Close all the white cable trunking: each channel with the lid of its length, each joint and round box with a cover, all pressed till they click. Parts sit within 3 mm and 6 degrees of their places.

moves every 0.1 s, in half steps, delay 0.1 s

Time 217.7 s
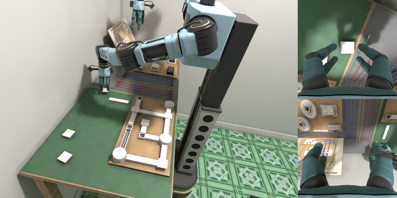C537 R495571532500600500484500401111t519434631i519566631m481566631r481434631e562500566 L453650471500600500490500599049t519532631i519468631m481468631r481532631e493570410

L504534498
L504524498
L502514499
hold
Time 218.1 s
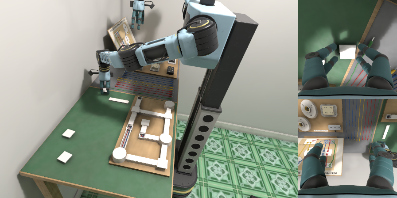C537 R495571532500600500484500401111t519434631i519566631m481566631r481434631e562500566 L453656471500600500490500599049t519532631i519468631m481468631r481532631e495572413

hold
Lt500495500i500505500m500505500r500495500
hold
Lt500495500i500505500r500495500
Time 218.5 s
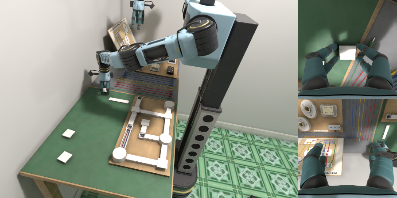C537 R495571532500600500484500401111t519434631i519566631m481566631r481434631e562500566 L453656471500600500490500599045t519530631i519469631m481469631r481530631e495572413

Lt500495500i500505500m500505500r500495500
Lt500497499i500505499m500504499r500495499
Lt500494499i500510498m500510498r500490498
Lt500491497i500516495m500515496r500484495
Li500515496
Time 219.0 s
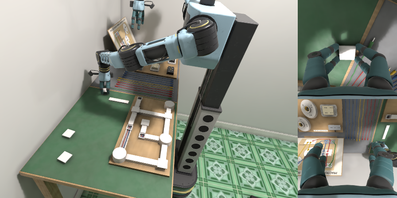C537 R495571532500600500484500401111t519434631i519566631m481566631r481434631e562500566 L453656471500600500490500599036t519526631i519474631m481474631r481526631e495572413

L503496496
L503484496r500486496
L504470498
L507450496500502500500
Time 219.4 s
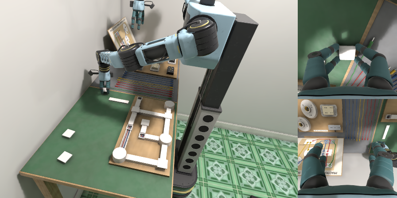C537 R495571532500600500484500401111t519434631i519566631m481566631r481434631e562500566 L453655471500600500490500599035t519525630i519474631m481474631r481525631e495572413

L515436494500504500500
L531436485500508500500
L550448479502510499500
L571468472501512497500
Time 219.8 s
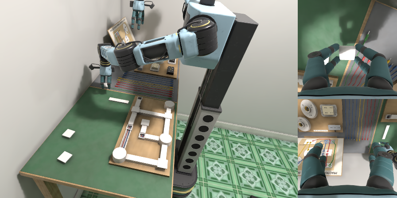C537 R495571532500600500484500401111t519434631i519566631m481566631r481434631e562500566 L456645470499600500493500600035t519525630i519474631m481474631r481525631e492568406

L589484467499514498500
L603494464499514498500
L611498462499514498500
L615500460498514496500
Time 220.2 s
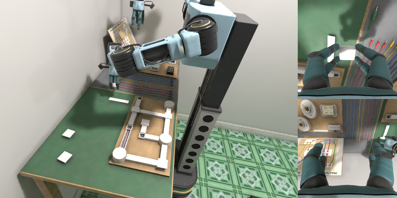C537 R495571532500600500484500401111t519434631i519566631m481566631r481434631e562500566 L471642464499600501501499600035t519525630i519474631m481474631r481525631e490567394

L616502457498514496500
L617502459498514496500
L615502460499514498500
L602504465499514498500
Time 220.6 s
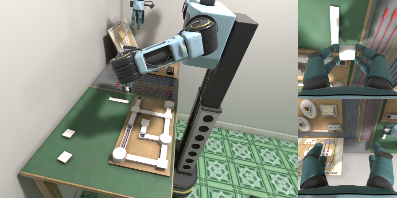C537 R495571532500600500484500401111t519434631i519566631m481566631r481434631e562500566 L491642458499600500509500600035t519525630i519474631m481474631r481525631e492569384

L586508469499514498500
L563516477499510498500
L543520483499508498500
L525516491
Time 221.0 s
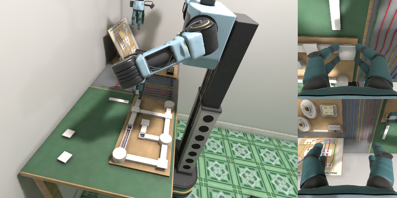C537 R495571532500600500484500401111t519434631i519566631m481566631r481434631e562500566 L505644453499600500516500599035t519525630i519474631m481474631r481525631e494570380

hold
hold
hold
L502504499
L502512499
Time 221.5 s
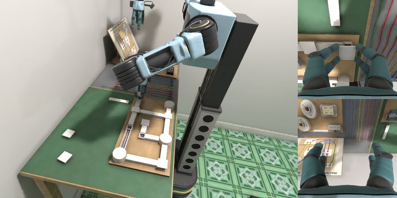C537 R495571532500600500484500401111t519434631i519566631m481566631r481434631e562500566 L507645452500600500518500598035t519525630i519474631m481474631r481525631e494572379

L502518499
L502522499
L502520499
L502518499
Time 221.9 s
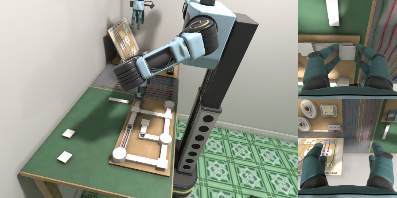C537 R495571532500600500484500401111t519434631i519566631m481566631r481434631e562500566 L507649453500600500518500598035t519525630i519474631m481474631r481525631e495573380

L502516499
L502516499
hold
hold
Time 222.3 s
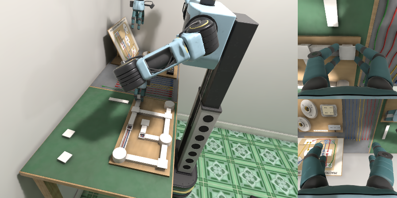C537 R495571532500600500484500401111t519434631i519566631m481566631r481434631e562500566 L507651453500600500518500598035t519525630i519474631m481474631r481525631e495574381

hold
L501504497502500499500t500496499i500507498m500507498r500493498
L501502497t500499500i500499500m500499500r500499500
Lt500502500i500498500m500498500r500502500
L503498496t500504500i500496500m500496500r500504500
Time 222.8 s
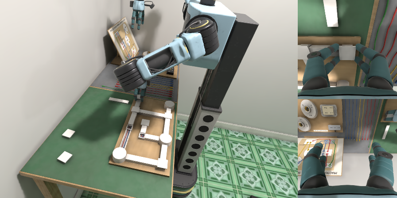C537 R495571532500600500484500401111t519434631i519566631m481566631r481434631e562500566 L507651453500600500518500598037t519526630i519473630m481473631r481526631e495574381

L503484496r500503500
L503470496t500499500i500501500m500502500r500497499
L501470497t500494500i500508499m500509499r500490498
L502482499t500490499i500514498m500515498r500485497
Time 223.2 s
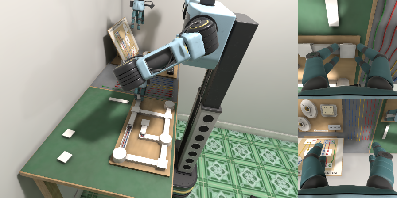C537 R495571532500600500484500401111t519434631i519566631m481566631r481434631e562500566 L507648453500600500518500598040t519528630i519472630m481472631r481527631e495573380

Lt500497501i500502501m500503501r500498501
L502500499t500497501i500502501m500503501r500498502
L502502499t500501501i500498501m500499501r500502502
Lt500496499i500506499m500507499r500494499
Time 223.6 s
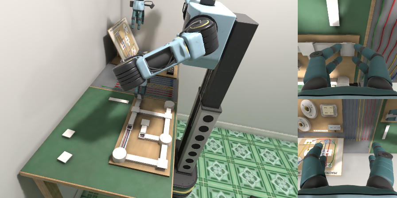C537 R495571532500600500484500401111t519434631i519566631m481566631r481434631e562500566 L507647453500600500518500598027t519522631i519479631m481479631r481520631e495572380

L502504499t500497500i500502500m500501500r500499500
L501506497t500496499i500504499m500504499r500495499
L501512497t500501501i500498501m500499501r500501501
L501518497t500500501i500499501m500498501r500502501
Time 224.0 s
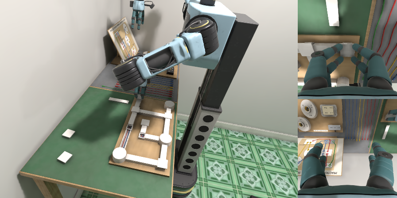C537 R495571532500600500484500401111t519434631i519566631m481566631r481434631e562500566 L507648453500600500518500598020t519519630i519482630m481483630r481517630e495573380

L502522499
L504526498
L503526496m500498501r500504501
Lt499502501
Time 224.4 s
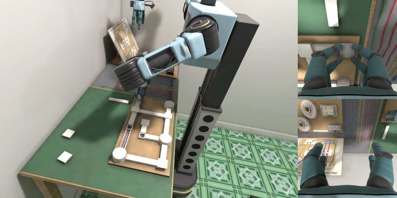C537 R496571532500600500484500401111t519434631i519566631m481566631r481434631e562500566 L507649453500600501518499598020t519517630i519481631m481482630r481516630e495573380

Lt499503501r500505501
Lm500498502r500506501
Lt499504501
Lt499504502r500507502
L503522496t499510502i500494500m500491503r500514502
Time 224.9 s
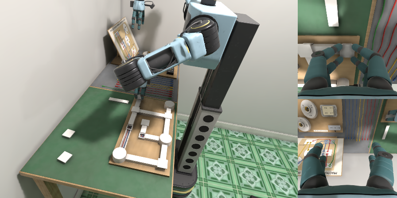C537 R495571532500600500484500401111t519434631i519566631m481566631r481434631e562500566 L507649453500600501518499598021t519518630i519481631m481482630r481517630e495573380

L501500497t499511502i500492500m500489503r500515502
L496478497t499513502i500492500m500488503r500516502
L483462498i500497500m500486503r500507501
L468456495t501500500m500496500r500498500
